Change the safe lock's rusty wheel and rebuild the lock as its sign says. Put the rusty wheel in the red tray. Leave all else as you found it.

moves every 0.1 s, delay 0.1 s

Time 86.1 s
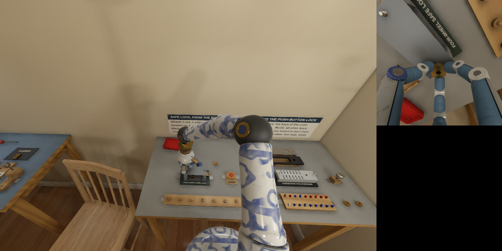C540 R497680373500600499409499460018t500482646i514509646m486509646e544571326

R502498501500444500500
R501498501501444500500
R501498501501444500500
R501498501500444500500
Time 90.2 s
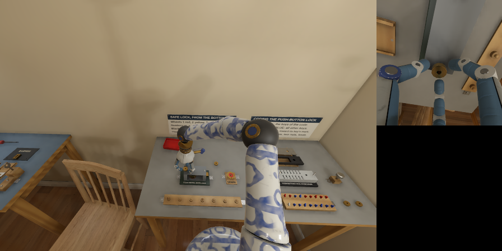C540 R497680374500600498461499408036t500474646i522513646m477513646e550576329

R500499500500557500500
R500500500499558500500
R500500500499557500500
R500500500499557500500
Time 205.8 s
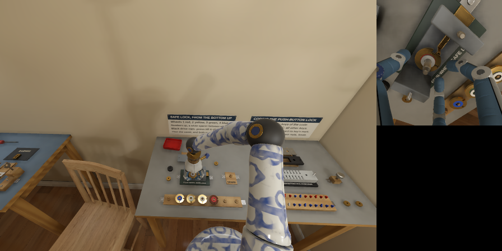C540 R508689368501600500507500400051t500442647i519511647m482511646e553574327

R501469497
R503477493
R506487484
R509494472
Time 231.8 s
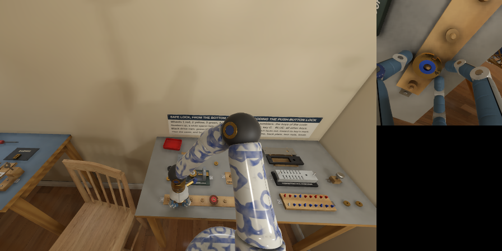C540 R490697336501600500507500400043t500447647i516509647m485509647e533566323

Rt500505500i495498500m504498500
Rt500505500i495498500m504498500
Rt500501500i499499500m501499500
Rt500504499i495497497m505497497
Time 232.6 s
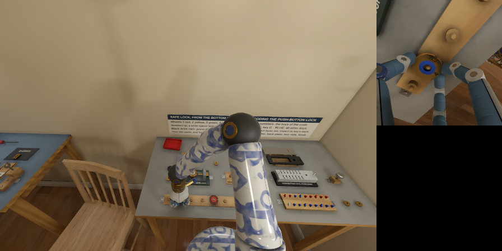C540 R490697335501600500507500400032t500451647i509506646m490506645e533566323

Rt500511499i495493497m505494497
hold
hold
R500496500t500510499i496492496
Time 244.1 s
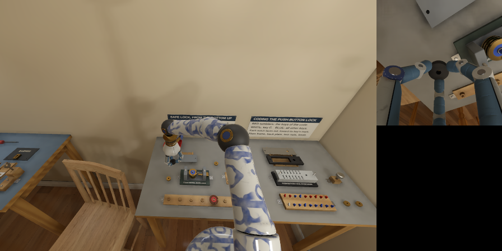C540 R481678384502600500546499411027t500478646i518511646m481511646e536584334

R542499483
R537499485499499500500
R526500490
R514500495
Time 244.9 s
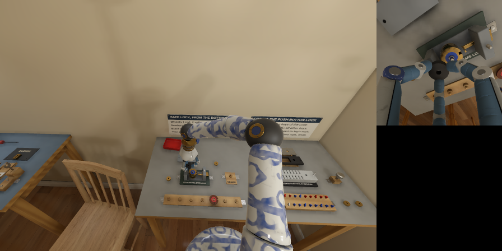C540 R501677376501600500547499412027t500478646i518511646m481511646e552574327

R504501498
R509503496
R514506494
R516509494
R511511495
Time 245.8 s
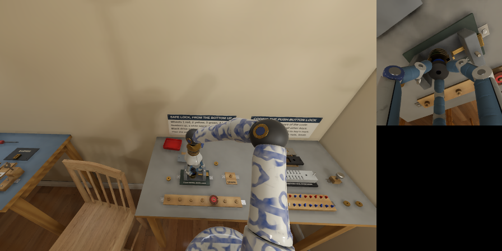C540 R508683373502600500547499412027t500478646i518511646m481511646e555575327

hold
hold
R500501500
R500503500
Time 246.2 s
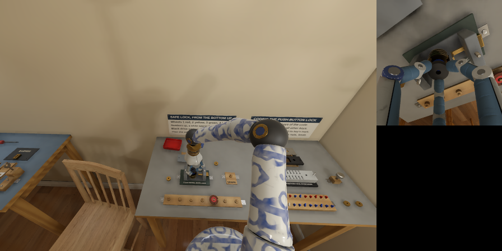C540 R508683373502600500547499412027t500478646i518510646m481510646e555575327

R500504500
R500504500
R500500500
hold
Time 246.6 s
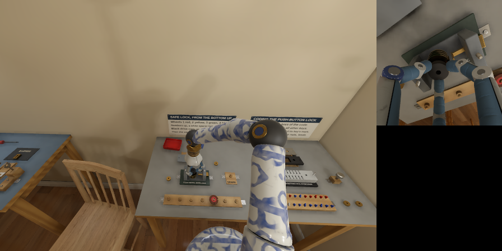C540 R508685373502600500547499412027t500478646i518510646m481510646e555575328

R500498500
hold
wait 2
R500499500
R500499501500500501500
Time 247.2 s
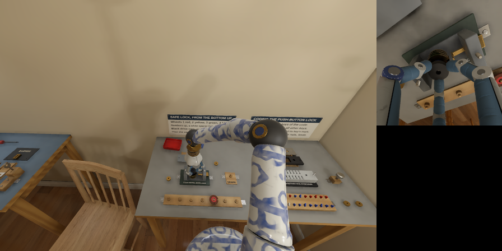C540 R508684373502600500547499412027t500478646i518510646m481510646e555575327

R500499501
hold
hold
hold
hold
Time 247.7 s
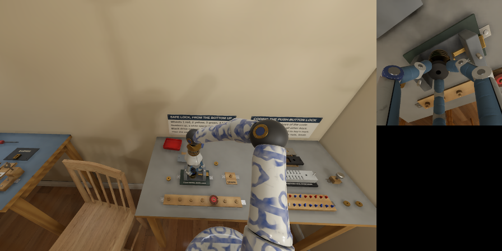C540 R508684374501600500547499412027t500478646i518510646m481510646e555575327

R500503500
R500505500
R500499500
R500499500
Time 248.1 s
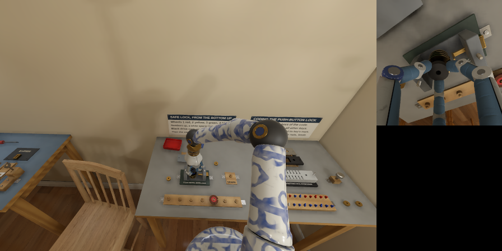C540 R507684374501600500547500412027t500478646i518510646m482510646e555576328

hold
hold
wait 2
R500499498
R500499497
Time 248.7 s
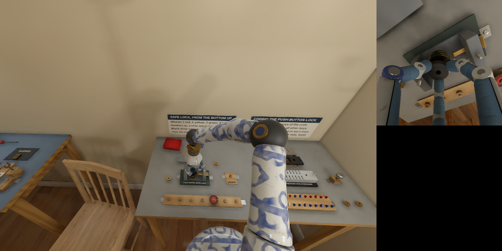C540 R507684374501600500547499412027t500478646i518510646m481510646e555575327

hold
hold
hold
R500500500
R500502500
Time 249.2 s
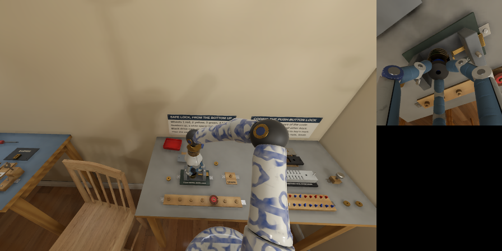C540 R507684373501600500547499412027t500478646i518510646m481510646e555575327

R500504500
R500505500
R500504500
hold
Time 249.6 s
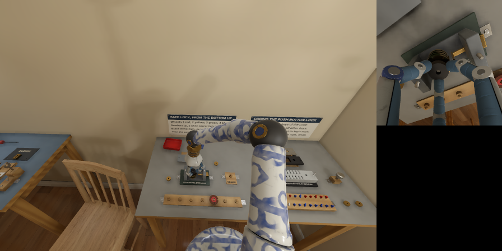C540 R508685373501600500547499412027t500478646i518510646m481510646e555576327

Ri486492493m513490493
hold
hold
Rt500506498i493495497m507495497
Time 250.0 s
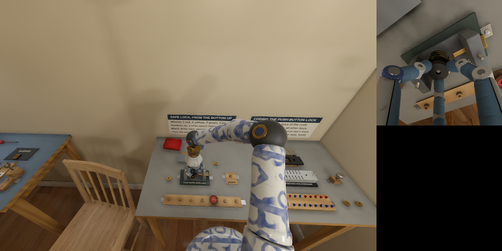C540 R508686373501600500547499412027t500478646i518511646m481510646e555576328

Rt500499500i500499500m501500500
Ri501500500m499501500
Rt500499500i501501500m499501500
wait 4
R500498500t500500499i500500499
R500495500500500499500
R500492500
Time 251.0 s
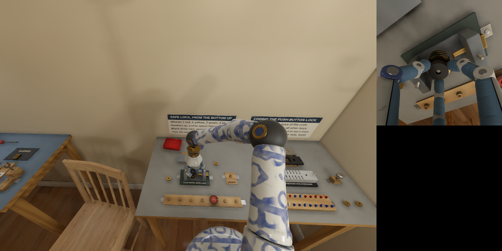C540 R508685373501600500547499412031t500476646i520512646m480512646e555576328

R500491500
R501493500
Ri500500501
hold
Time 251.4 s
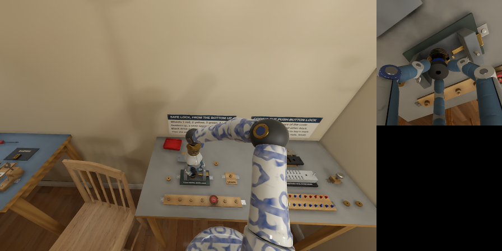C540 R508682373502600500547499412031t500475645i520512645m479512646e555574326

hold
Rt500499501m501500500
Rt500505501i494497500m506497500
Rt500510501i490494500m510495500
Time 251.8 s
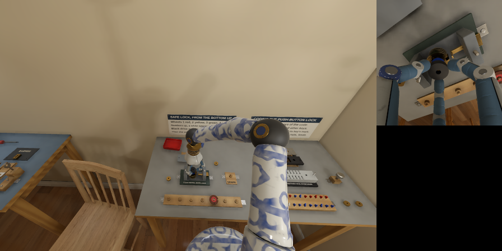C540 R508682373502600500547499412032t500475646i520512646m480512646e555574326

Rt500511500
Rt500505500i495497500m504497500
Rm501499500
Rt500507497i490494495m510494495
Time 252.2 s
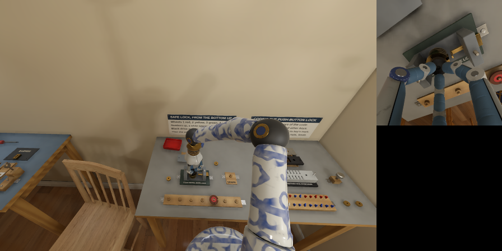C540 R508682373502600500547499412012t500485646i512507647m488507646e555574326

Rt500501500i499500500m501499500
Rt500504498i495497497m505497497
Rt500508496i490494493m510494493
Rt500499501i503502501m497502501
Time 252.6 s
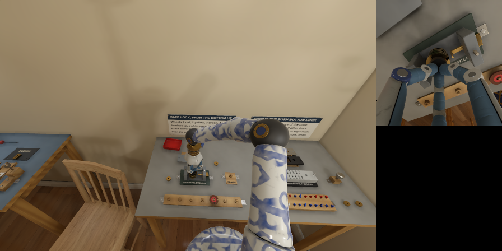C540 R508682373502600500547499412004t500488645i508504645m492504645e555574326

Rm496503503
hold
hold
R500501500
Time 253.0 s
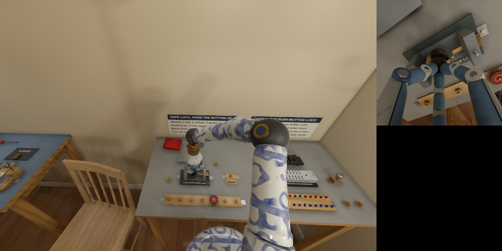C540 R508682373502600500547499412007t500488646i510506646m490505646e555574326

R500503500
R500505500
R500505500
R500506500
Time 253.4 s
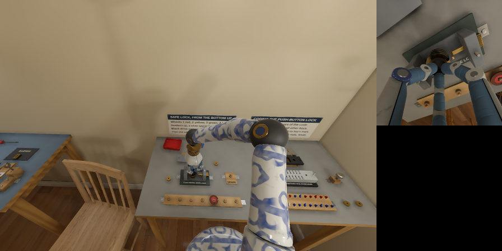C540 R508683373502600500547499412008t500488646i510506646m490506646e555574327

R500507500t500500501
R500509500m499500501
R500511500i500500501
R501513499t500499501
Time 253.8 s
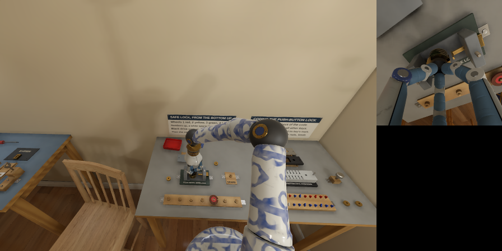C540 R507683374502600500547500412008t500488646i511507646m490507646e555575328

R501515499i501499501m498500501
R500501501t500498501
R500501500i501499502m498499502
R500501500500500500500t500498501
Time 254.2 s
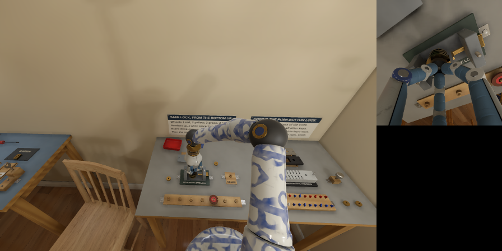C540 R507683374502600500547499412008t500488646i511506646m490506646e555575327

Rt500499501i500500501m499500501
hold
hold
R500496499t500496500i504503500m496503500
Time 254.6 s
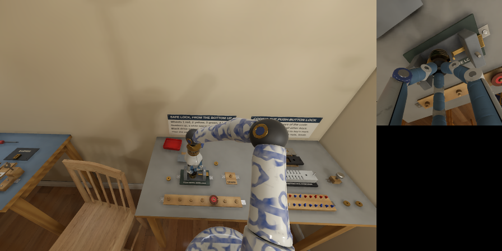C540 R507683373502600501547500412008t500487647i511505647m489505647e555574327

R500490499500501500500t500489500i510507500m490507500
R499483504500503500500t500485499i513509499m487508499
R497480510500506500500t500484500i515509500m485509500
R495484519499509500500t500484500i515509500m485509500
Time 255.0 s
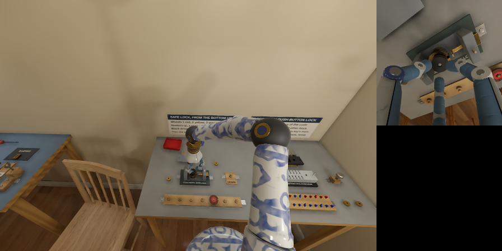C540 R507678375502600501544500410032t500475647i520512647m480512646e555573326

R492490527499511500500t500483500i516509500m484509500
R489496537500514500500t500483500i516509500m484509500
R488500542500517500500t500482500i516509500m484509500
R489502540500517500500t500487500i512507500m488507500
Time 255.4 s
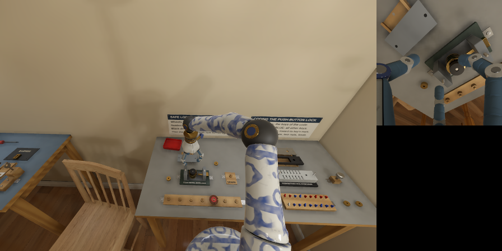C540 R504674387502600499527499404074t500454647i539522647m461522647e550577329

R491505535501515500500
R493510527501512500500
R495517518501510500500
R497525510501510500500
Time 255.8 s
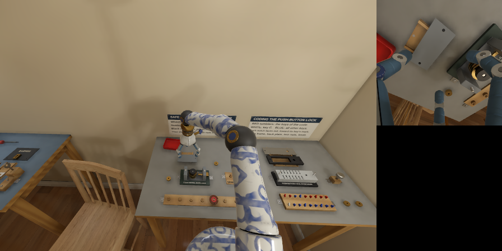C540 R500677401501600498507498400095t500444647i548528647m452528647e541588336

R499530504501509500500
R500525501500506500500
R500517500500502500500
R500508500
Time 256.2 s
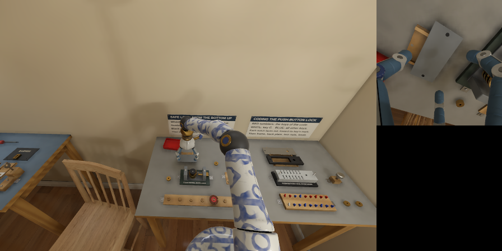C540 R500688402501600498496498400095t500444647i548528647m452528647e538596338

hold
hold
hold
R500505500
R499510500
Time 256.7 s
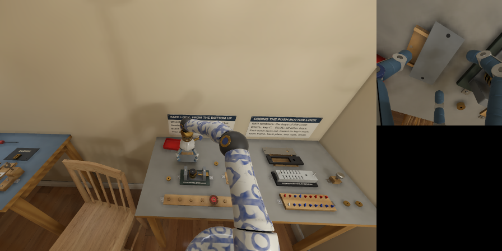C540 R500689403501600499496499400095t500444647i548528647m452528647e538597339

R499515500501499500500
R500517500
R500515500501499499500
R500510500
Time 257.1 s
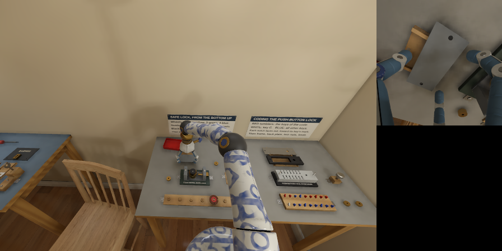C540 R499694403501600500497500400095t500444647i548528647m452528647e537599339

R500504500501500500500
hold
hold
hold
